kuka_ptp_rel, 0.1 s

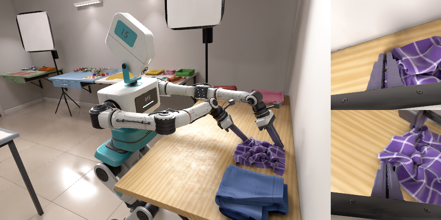R joints 89 -6 -93 68 -127 63 63, 618 157 798, 63 25 -74, 37 -93 0, 2. L joints 86 5 -72 27 -114 64 13, 781 145 798, 52 -8 -85, -15 -99 1, 5. Torso joints 188. Base. Camera 741 -829 1369, -47 80 -38, 87 48 -8

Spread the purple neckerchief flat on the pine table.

R: GRIP(0.0)
L: GRIP(7.0)
